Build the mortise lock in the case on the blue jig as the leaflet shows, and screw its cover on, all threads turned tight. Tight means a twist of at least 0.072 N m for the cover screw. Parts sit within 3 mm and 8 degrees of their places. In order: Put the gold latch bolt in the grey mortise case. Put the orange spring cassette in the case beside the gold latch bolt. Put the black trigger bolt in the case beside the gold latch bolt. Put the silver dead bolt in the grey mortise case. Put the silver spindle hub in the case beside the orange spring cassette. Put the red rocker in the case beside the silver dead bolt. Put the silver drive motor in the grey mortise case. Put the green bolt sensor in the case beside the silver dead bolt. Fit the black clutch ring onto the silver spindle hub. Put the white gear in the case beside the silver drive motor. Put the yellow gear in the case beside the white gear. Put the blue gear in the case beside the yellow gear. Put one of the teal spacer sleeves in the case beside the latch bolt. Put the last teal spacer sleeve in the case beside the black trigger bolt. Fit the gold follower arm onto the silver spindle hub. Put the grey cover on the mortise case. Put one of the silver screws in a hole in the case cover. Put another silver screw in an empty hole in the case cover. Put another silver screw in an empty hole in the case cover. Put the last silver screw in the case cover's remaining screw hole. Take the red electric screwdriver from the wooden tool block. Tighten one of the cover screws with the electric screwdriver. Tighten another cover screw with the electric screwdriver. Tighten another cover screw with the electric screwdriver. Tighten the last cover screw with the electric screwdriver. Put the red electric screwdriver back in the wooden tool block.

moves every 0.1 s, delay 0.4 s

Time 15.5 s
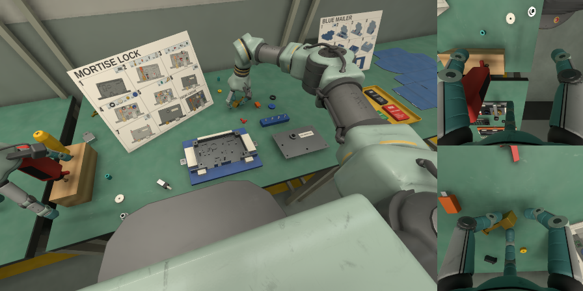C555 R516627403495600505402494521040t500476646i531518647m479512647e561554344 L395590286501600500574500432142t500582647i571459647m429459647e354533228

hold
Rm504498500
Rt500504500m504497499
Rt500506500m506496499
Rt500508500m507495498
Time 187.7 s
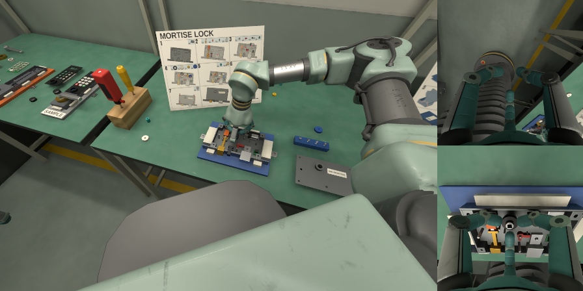C555 R513625353497600498569501427029t500476633i519511632m481511633e581547339 L375590268500600500440500580041t500521647i518489647m463478646e355545202

Rt500501500
hold
R501498499
R501495499
R501490499
R501482499
R501476499
R501472499e500480499
R501473500e500482499
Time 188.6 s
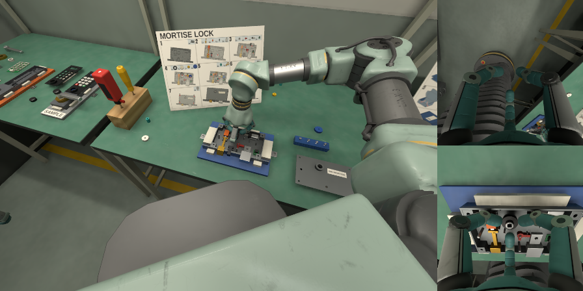C555 R513624353497600498569501427031t500477633i520512632m479511633e581547339 L375590268500600500440500580041t500521647i518489647m463478646e355545202

R501479500
R501486500
hold
hold
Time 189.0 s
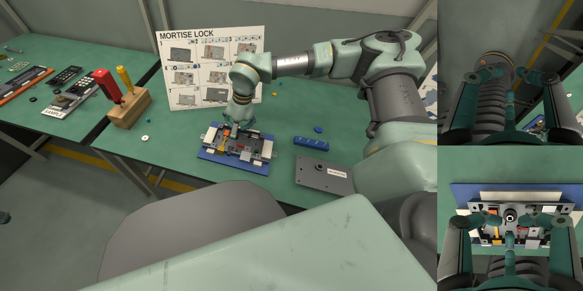C555 R513618353497600498569501427031t500477633i520512632m479511633e582543339 L375590268500600500440500580041t500521647i518489647m463478646e355545202

hold
hold
R501499499
hold
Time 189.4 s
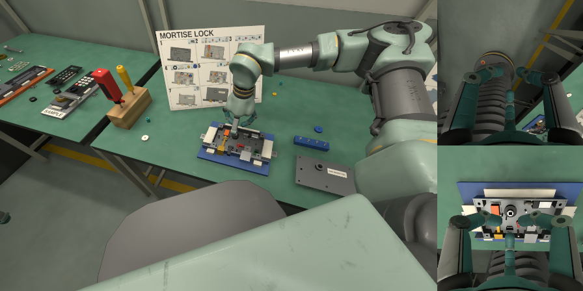C555 R513614353497600498569501427031t500477633i520512632m479511633e582539339 L375589268500600500440500580041t500521647i518489647m463478646e355545202

hold
Rt500497502i502501502m498501502
Rt500485510i513507511m488508511
Rt500466515i531518516m469518516
Rt500453511i543525511m457525511
Rt500458503i538522503m463522503
Rt500474498
Rm491505498
hold
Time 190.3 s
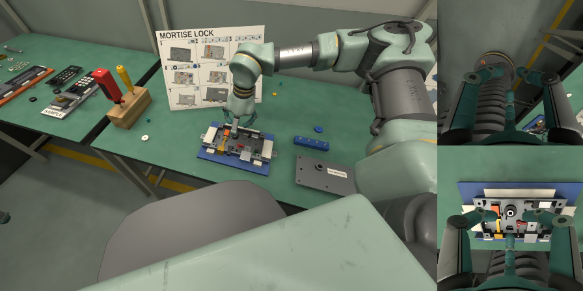C555 R513613353497600498569501427078t500453647i541523647m459524647e582539339 L375589268500600500440500580041t500521647i518489647m463478646e355545202

hold
R499495499500503500500t500512500i493496500m507496500
R496491499500507500500t500513500i490494499m510494499
R488487499500514500500t500511499i490495499m509495499
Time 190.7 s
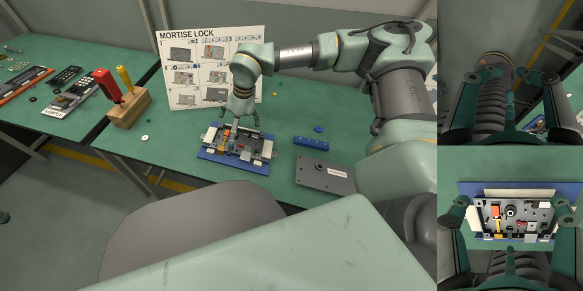C555 R513614353497600498569501427142t500418647i571541647m430541647e582539339 L375589268500600500440500580041t500521647i518489647m463478646e355545202

R482487499500519500500t500507499i491495499m508495499
R482492499500518500500t500505500i489494500m510494500
R487498499500514500500t500505500i489494500m510494500
R493502499t500505500i489494500m510494500
Rt500507500i489494500m510494500
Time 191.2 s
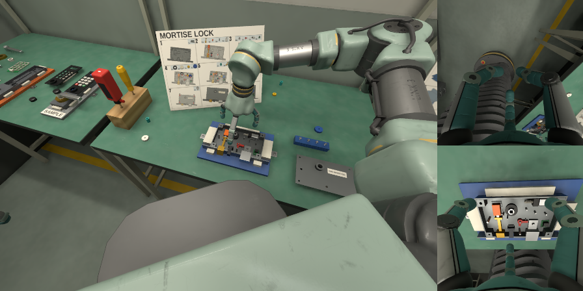C555 R512612353497600498565501424124t500431647i561535647m439535647e581539339 L375589268500600500440500580041t500521647i518489647m463478646e355545202

Rt500508500i489494500m510494500
Rt500508500i489494500m511494500
Rt500509500i490494500m511494500
Rt500509500i490494500m511494500
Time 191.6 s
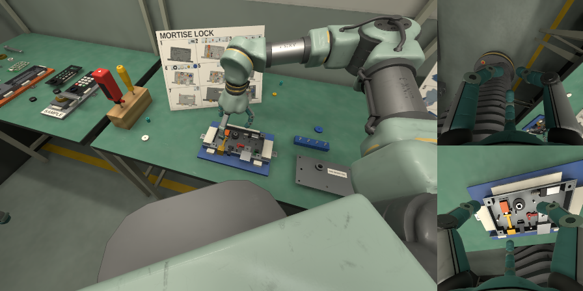C555 R507611353497600499551501414099t500438646i547527646m452528647e577539341 L375590268500600500440500580041t500521647i518489647m463478646e355545202

Rt500510500i490494500m511494500 B500500501
Rt500512500i490494500m511494500 B501501510
Rt500512500i492495500m509495500 B503504526
Rt500512500i496497500m505497500 B506506545
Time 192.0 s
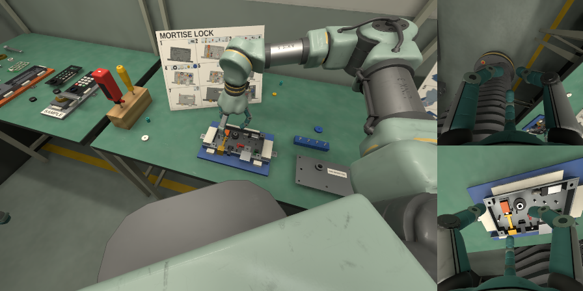C555 R507611353497600499550501414076t500448646i536521646m463521647e577539341 L375589268500600500440500580041t500521647i518489647m463478646e355545202

Rt500512500i497498500m503498500 B508508559
Rt500501500i498499499m503498499 B509509568
Rt500503499i492496498m507496498 B509510569
Rt500502500i500501500m501500500 B508509565
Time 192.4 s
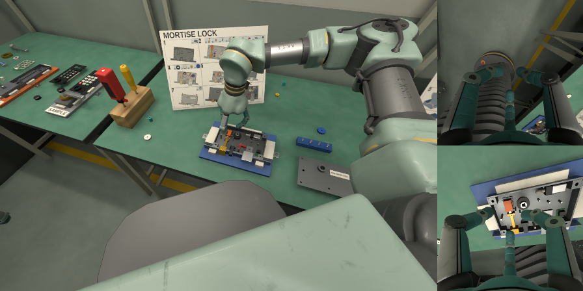C555 R506611353496600499551501414045t500463646i524514646m476514647e573539342 L375589268500600500440500580041t500521647i518489647m463478646e354545200

Rt500505499i498498499m503498499 B507508554
Rt500501501i503501501m497502501 B505505538
Rt500501500i500499500m499500500 B502503519
Rt500501501i502501501m497502501
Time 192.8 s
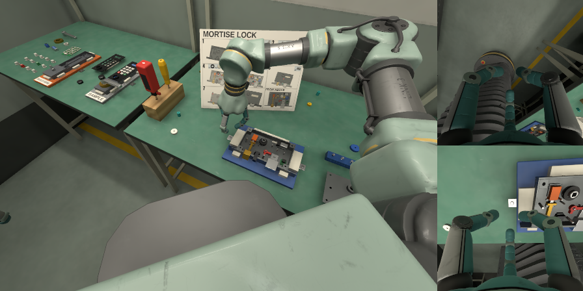C555 R507611353497600499551501414034t500470646i519511645m481511646e574539342 L375590268500600500440500580041t500521647i518489647m463478646e356545199

Rt500502499i498499499m502499499
Rt500502500i501501500m498501500
Rt500501500i501501500
Ri502501501m498501501
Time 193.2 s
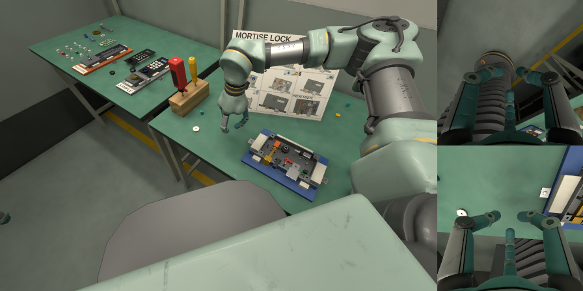C555 R507611353497600499551501414033t500473646i520512646m480512646e578539341 L375590268500600500440500580041t500521647i518489647m463478646e356545202

hold
hold
hold
R498497501
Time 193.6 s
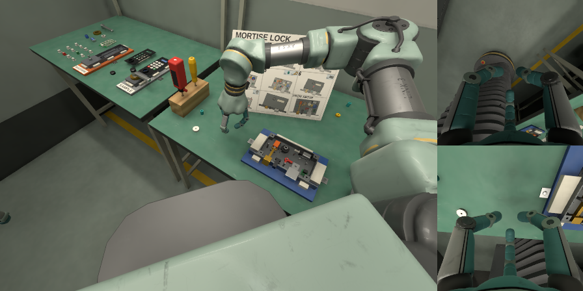C555 R507611353497600499551501414034t500475646i521512646m478512646e577539341 L375589268500600500440500580041t500521647i518489647m463478646e355545202

R492495503500501500500
R476495509500506500500
R460497515500511499500
R446501520500515499500
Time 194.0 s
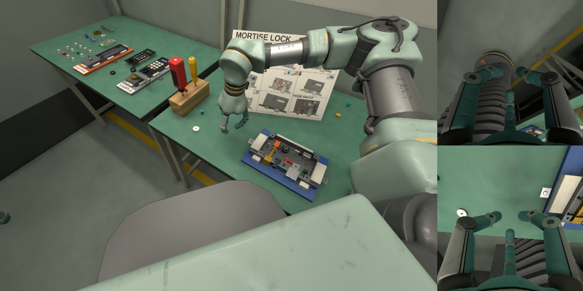C555 R507611353497600499551501414035t500475646i522512646m478513647e577539341 L375589268500600500440500580041t500521647i518489647m463478646e355545202

R438505523501518498500
R435511524501519498500
R438518522501519498500
R451528517501517499500
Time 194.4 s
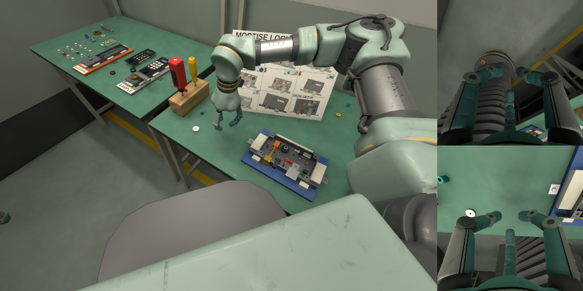C555 R497610357497600499543500410035t500475646i522512646m478513647e567539343 L375589268500600500440500580041t500521647i518489647m463478646e355545202

R467533512501513499500
R482530506501509500500
R493521503
R498511500
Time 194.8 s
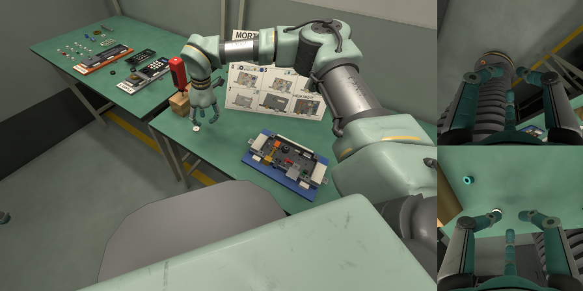C555 R479615364500600499526499403035t500475646i522512646m478513647e547543345 L375590268500600500440500580041t500521647i518489647m463478646e356545202

hold
R501501499
hold
hold
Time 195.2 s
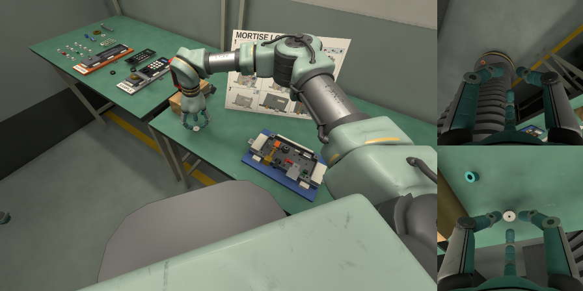C555 R474622365500600500518500402035t500475646i522512646m478513647e541548345 L375589268500600500440500580041t500521647i518489647m463478646e356545202

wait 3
R500500499
R499501498
R498503498500499500500
R498505498
R499506498
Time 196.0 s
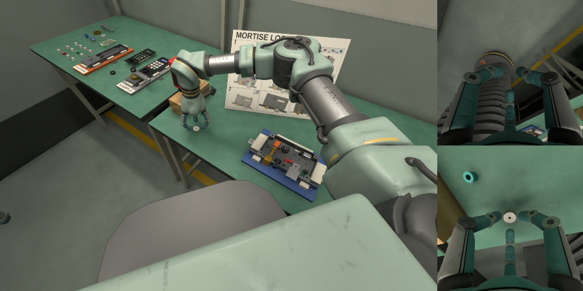C555 R474623365500600500518500402035t500475646i522512646m478513647e541549345 L375589268500600500440500580041t500521647i518489647m463478646e356545202

R500507499
R501507499
R501507499
R501507499
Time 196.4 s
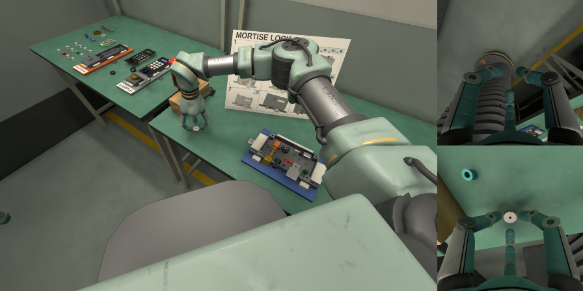C555 R473625365500600500518500402035t500475646i522512646m478513647e540550345 L375589268500600500440500580041t500521647i518489647m463478646e356545202

R501506499
R501504499
hold
R501499499
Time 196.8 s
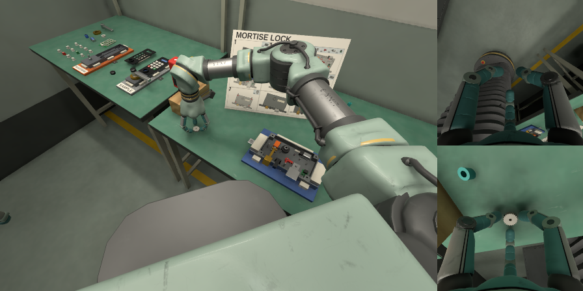C555 R473627365500600500519500402035t500475646i522512646m478513647e539552345 L375589268500600500440500580041t500521647i518489647m463478646e356545202

hold
hold
Ri500501500
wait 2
Rt500504500i497498500m503498500
Ri496498500m504498500
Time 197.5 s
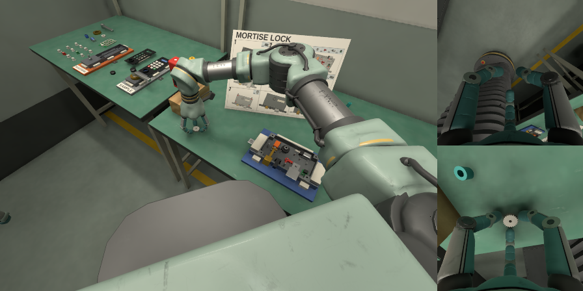C555 R473628365500600500519500402034t500475646i522513646m478512646e539552345 L375589268500600500440500580041t500521647i518489647m463478646e356545202

Rt500504500i496498500m504498500
R502499500t500504500i496498500m504498500
Rt500504500i496497500m504498500
Rt500505500i496497500m504498500
Rt500501499i498498499m502499499
R501500499t500504498i494496497m506496497
R501501499
